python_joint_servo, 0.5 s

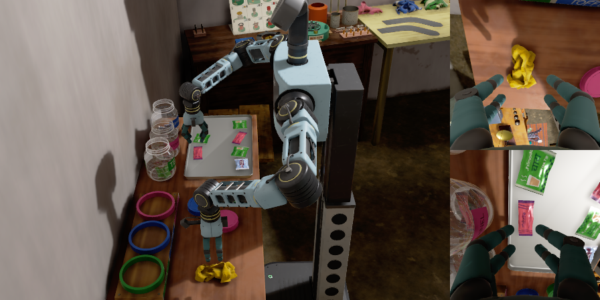R joints 52 56 -73 103 -115 80 41, 441 -260 94, 0 -2 -100, -100 -9 0, 32, tips 19 -24 131, 19 24 131, -19 24 131, -19 -24 131. L joints 56 91 -85 121 -106 65 -52, 334 382 116, 0 0 -100, 6 -100 0, 66, tips 19 41 131, 19 -41 131, -19 -41 131, -19 41 131. Torso joints 876. Base. Camera 204 1458 1272, 6 -81 -59, -100 -3 -6
right.servo_j([0.899, 0.983, -1.276, 1.794, -2.006, 1.397, 0.710])
right.gripper.move(0.032)
right.move_thumb(0.019, -0.024, 0.131)
right.move_index(0.019, 0.024, 0.131)
right.move_middle(-0.019, 0.024, 0.131)
right.move_ring(-0.019, -0.024, 0.131)
left.servo_j([0.977, 1.589, -1.490, 2.117, -1.852, 1.133, -0.915])
left.gripper.move(0.066)
left.move_thumb(0.019, 0.041, 0.131)
left.move_index(0.019, -0.041, 0.131)
left.move_middle(-0.019, -0.041, 0.131)
left.move_ring(-0.019, 0.041, 0.131)
torso.move(0.876)
base.move(0.000, 0.000, 0.000)

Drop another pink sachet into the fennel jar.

right.servo_j([0.878, 1.001, -1.275, 1.791, -1.993, 1.366, 0.698])
right.move_middle(-0.019, 0.025, 0.131)
right.move_ring(-0.019, -0.025, 0.131)
left.servo_j([0.977, 1.588, -1.490, 2.117, -1.852, 1.133, -0.914])
left.gripper.move(0.067)
left.move_middle(-0.019, -0.042, 0.131)
